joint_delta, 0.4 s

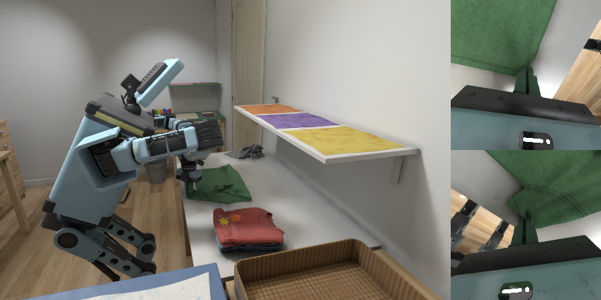R joints 136 18 -118 126 -87 66 50, 337 -70 16, -5 -7 -100, 80 -60 0, 4. L joints 108 54 -89 128 79 -84 -15, 399 208 15, 0 -5 -100, -100 -1 0, 3. Torso joints 360. Base. Camera 238 -1144 598, 24 92 -33, 97 -25 -1

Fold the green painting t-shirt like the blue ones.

R515540541485573522381501 L516500515499526484496501 B500500500
